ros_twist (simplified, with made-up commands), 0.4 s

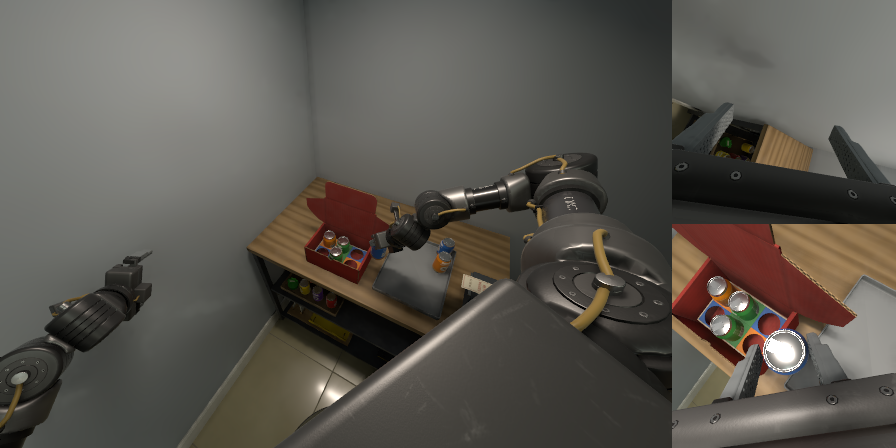R 480 -435 200, 56 -13 -82, -22 -98 0, 52. L 648 214 291, 82 -14 -55, 43 -46 77, 110. Base. Head -31 46. Camera 120 -42 814, 59 -36 -72, -51 -86 0

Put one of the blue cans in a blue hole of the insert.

right_twist: {linear: {x: 0.173, y: 0.058, z: -0.023}, angular: {x: -0.01, y: -0.01, z: 0.07}}
right_gripper: {position: 0.046}
left_twist: {linear: {x: 0.000, y: 0.000, z: 0.000}, angular: {x: 0.00, y: 0.00, z: 0.00}}
left_gripper: {position: 0.110}
cmd_vel: {linear: {x: 0.000, y: 0.000}, angular: {z: 0.000}}
head: {pan: 0.00, tilt: 0.00}
